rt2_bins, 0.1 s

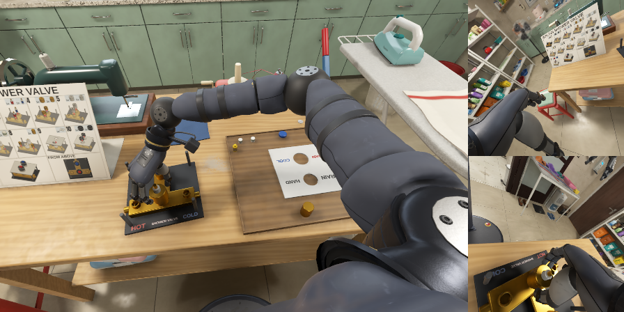R 488 -12 84, -1 0 -100, -35 94 0, 49, tips 15 15 124, 24 78 125, 6 79 126, -10 40 66, -22 39 60. L 291 465 314, 0 0 -100, -98 -18 0, 96, tips 15 12 123, 21 -106 124, 4 -106 125, -13 -107 122, -28 -104 102. Base. Head -30 50. Camera 116 -39 599, 56 -32 -77, -50 -87 0

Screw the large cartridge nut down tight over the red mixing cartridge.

0 127 128 128 128 128 167 125 128 128 128 128 128 128 128 128 128 128 128 128 128 128 128 128 128 128 128 128 128 0 128 128 128 128 128 128 128 128 128 128 128 128 128 128 128 128 128 128 128 128
